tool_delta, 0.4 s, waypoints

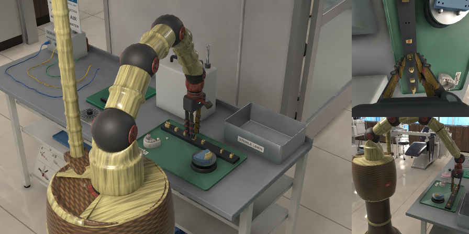R 76 1297 1902, -1 100 -1, -68 -1 -73, 32. Base. Camera 1355, 0 54 84, 100 0 0

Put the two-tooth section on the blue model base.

R500500514500500500483 B500499500
